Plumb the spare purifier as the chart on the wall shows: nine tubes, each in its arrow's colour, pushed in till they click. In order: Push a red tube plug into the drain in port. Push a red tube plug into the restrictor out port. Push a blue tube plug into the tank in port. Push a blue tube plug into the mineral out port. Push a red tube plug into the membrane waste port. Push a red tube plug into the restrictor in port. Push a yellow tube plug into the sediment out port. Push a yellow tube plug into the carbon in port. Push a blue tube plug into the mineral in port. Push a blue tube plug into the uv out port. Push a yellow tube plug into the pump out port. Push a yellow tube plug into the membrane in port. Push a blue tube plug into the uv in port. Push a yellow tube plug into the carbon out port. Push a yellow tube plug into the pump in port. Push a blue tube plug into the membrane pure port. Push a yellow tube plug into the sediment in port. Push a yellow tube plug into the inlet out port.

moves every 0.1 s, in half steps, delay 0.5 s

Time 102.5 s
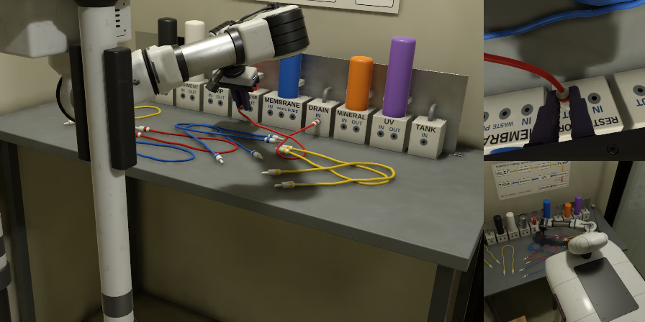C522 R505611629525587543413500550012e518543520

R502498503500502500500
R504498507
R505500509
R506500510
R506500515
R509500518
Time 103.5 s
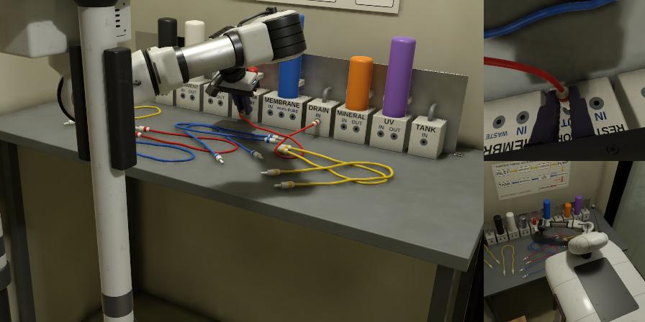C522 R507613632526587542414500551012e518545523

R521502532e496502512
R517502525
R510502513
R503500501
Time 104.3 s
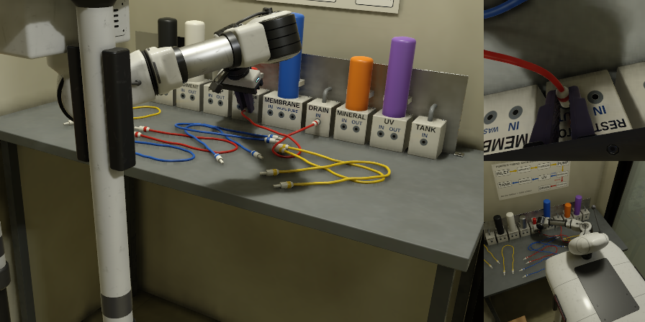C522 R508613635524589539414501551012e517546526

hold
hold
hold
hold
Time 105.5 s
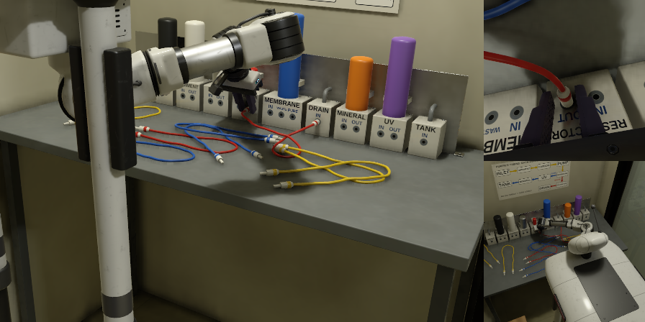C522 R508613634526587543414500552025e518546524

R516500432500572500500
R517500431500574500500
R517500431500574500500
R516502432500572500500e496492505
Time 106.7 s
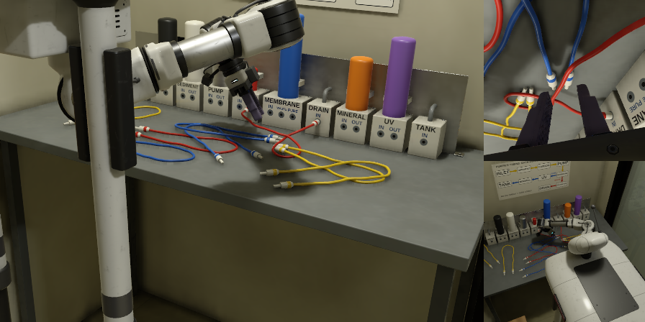C522 R516608598549587488523500597030e517539522

R483516499502502503488
R471532499501504506500
R484540496501502506500
R506538494
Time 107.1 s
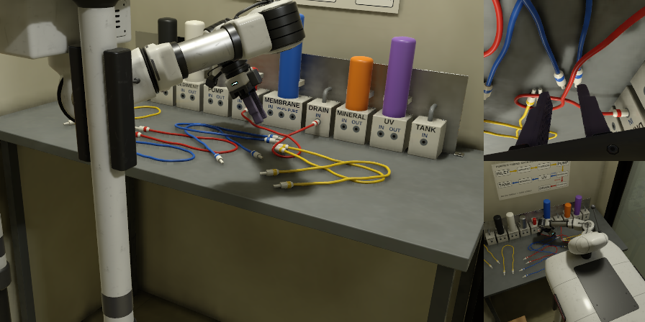C522 R516609597548587486527500596030e517540521

R518534491501502502500e507512491
R522528494
R518518494
R514512496
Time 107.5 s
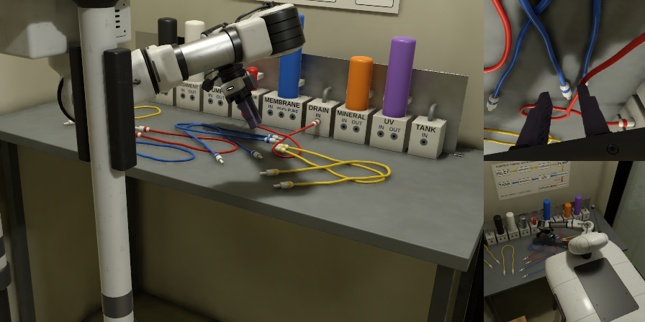C522 R513614597545588486529500596021e518544522

R516506495
R522502494
R522502494
R518502494
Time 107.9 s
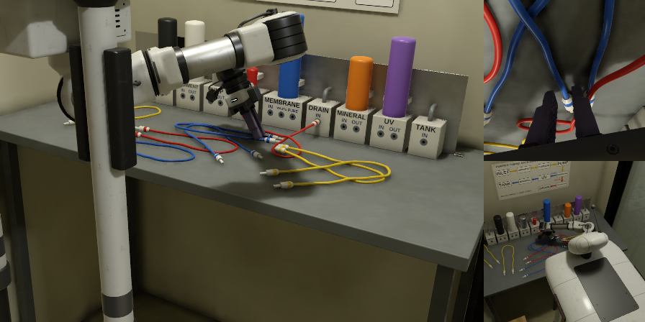C522 R516620595545588486530500595018e519545521

R510502497
hold
hold
R500500500500500500482
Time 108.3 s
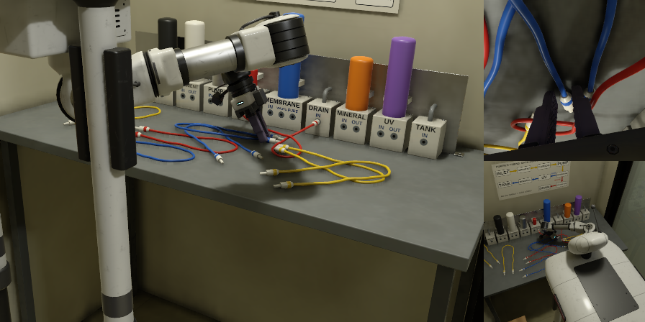C522 R520621594544589486530500596018e520547519

hold
hold
hold
hold
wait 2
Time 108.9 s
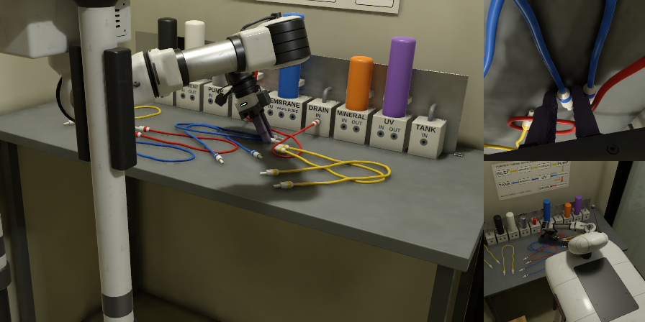C522 R522621594544589486530500596018e520547518

hold
R492486502
R485468502500498500500
R481442495500492500500e494460485
R482426481500482500500
R496420451500466500500
R517430423500452500500e516482367
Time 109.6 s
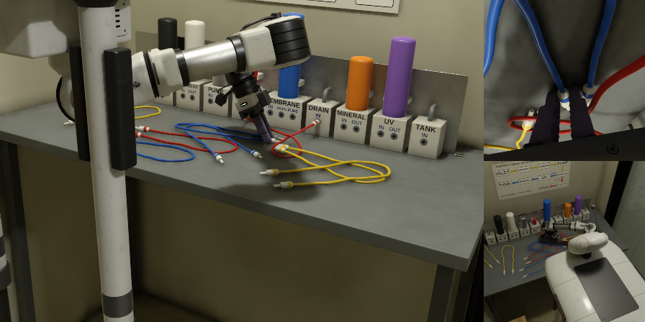C522 R522621594544589486530500596012e520547518

R543452400500442500500e514508329
R563478390499438498500e500520309
R576492389499438498500e478524303
R582498392500442500500e459534315
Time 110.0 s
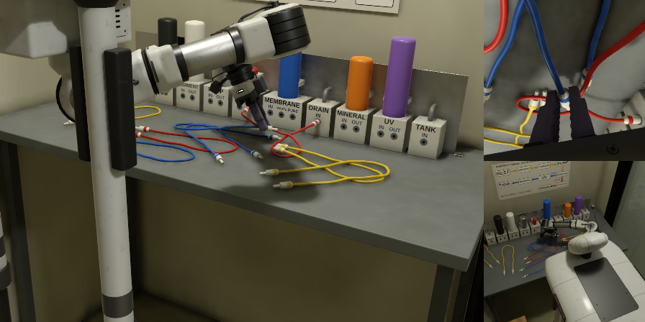C522 R518608591546588491520500598012e519538510

R589500395500446500500e446542336
R595502401499450498500e442546360
R601502407499454498500e446548390
R606500416499458498500e458546425
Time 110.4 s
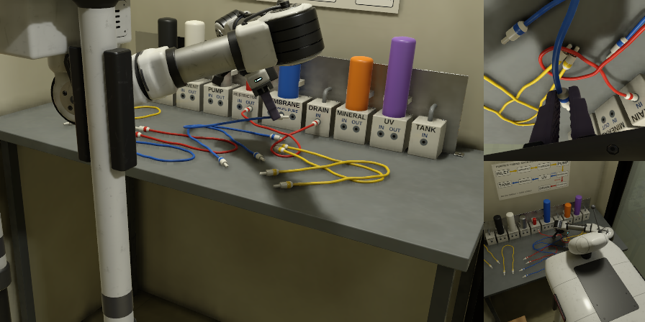C522 R527600571546588510479500598012e519540472

R615500431501464497500e475546454
R623502448501468497500e498540489
R628502477499472498500e526532529
R629502509499476498500e546522561
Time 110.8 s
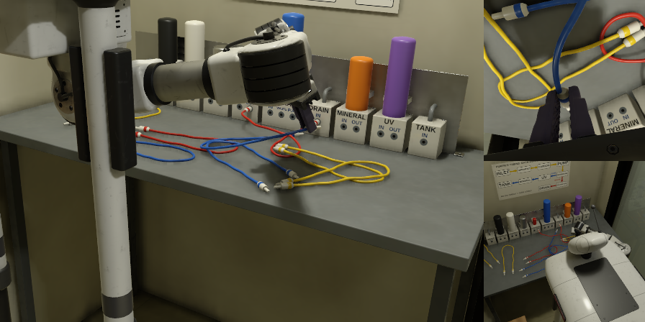C522 R546600549539588527444500583012e508550442

R619502550499482498500e559514591
R607504578499486498500e562510612
R594514602501488497500e561510629
R583528611501490497500e552518637
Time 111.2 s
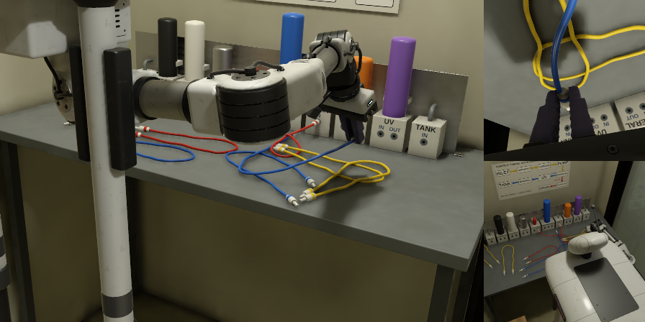C522 R571600536532587537425499566012e507558438

R565546605499492498500e539528631
R547554586499494498500e525528608
R528548555e511522568
R513534530e504514535
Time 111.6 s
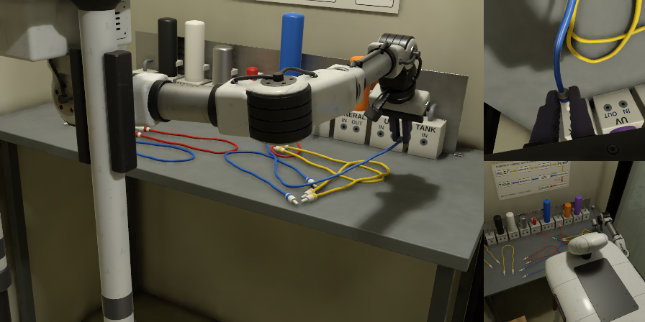C522 R595600547527587541417499556012e519561460

R503514512e502504511
Re501502502
hold
hold
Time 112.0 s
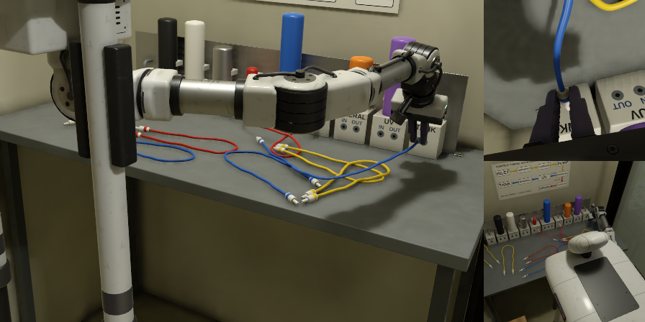C522 R608610565525587543414499551012e525567482

R501496506e499492505
R504496511e501488513
R507498512e500492516
R507502508e499500514
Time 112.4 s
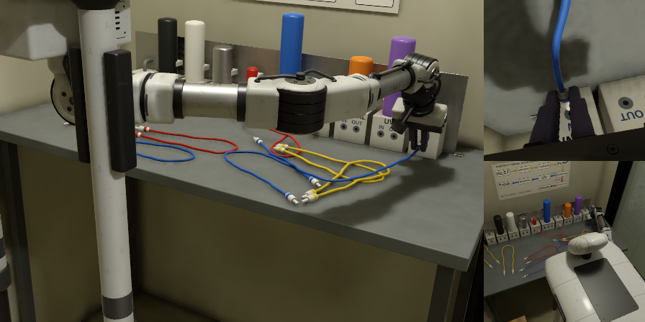C522 R609613568526587543414500552012e525567484

R506500510
R506500510
R507500512
R508500514
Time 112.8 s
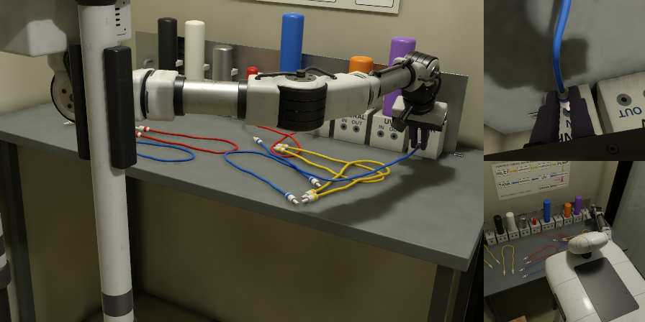C522 R609612569526587543414500551012e525566486

R512500523
R516500530
R517500532
R519500535
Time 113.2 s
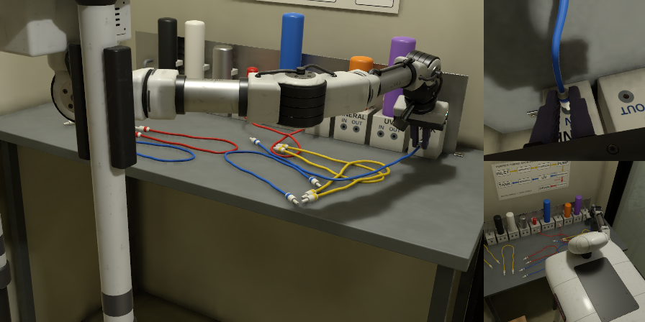C522 R611612571525587543414500552012e525566489

R517502532
R513500525
R504500511
R497500499
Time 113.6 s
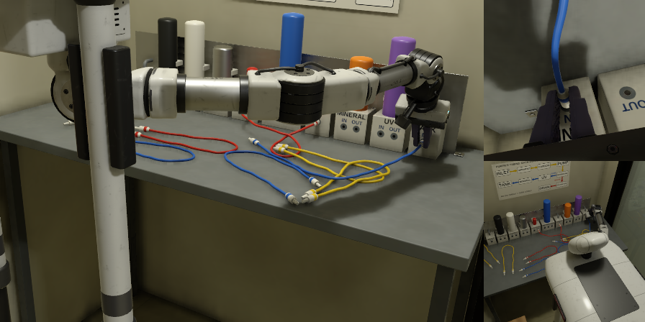C522 R612612572524588541414499551012e525566496

R496500498
R496500498
hold
hold
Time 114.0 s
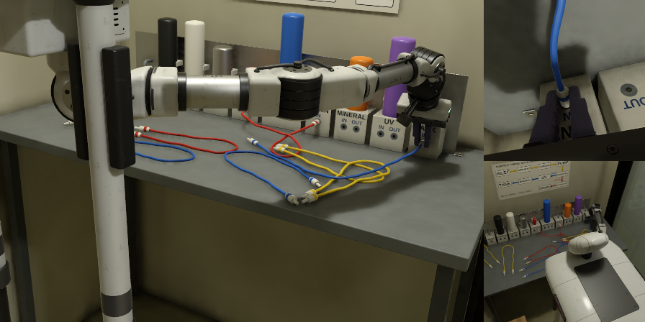C522 R613612574523589540414499551012e525566499

R497498499500500500513
hold
R496498498
hold
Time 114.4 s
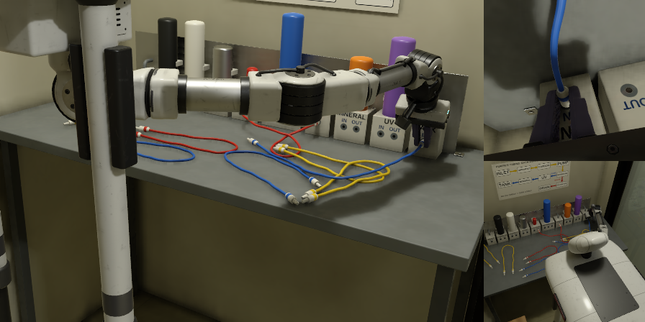C522 R612612574526587542414500552012e526567494

hold
hold
R495494499500498500500
R482482497500494500500
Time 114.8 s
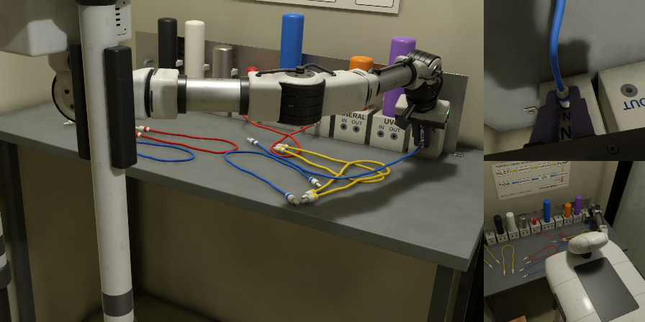C522 R612612574526587542415501552012e526567493

R457472498500488500500
R425474503501478502500
R397484510501468502505e493494430
R379494516501462502500e490500433
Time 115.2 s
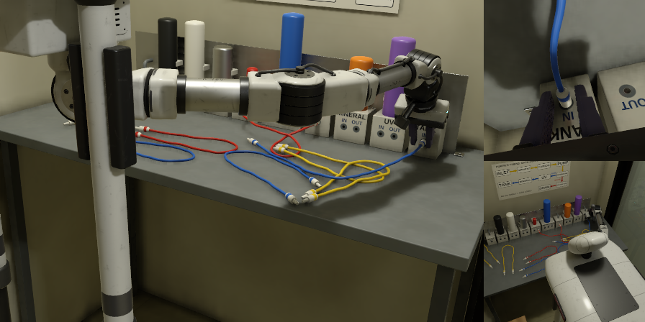C522 R612612573526587542414500551025e526566492

R369498518500458500500e490504441
R365502520501456502500e490510452
R365498520501456502500e491506461
R365500520501458502500
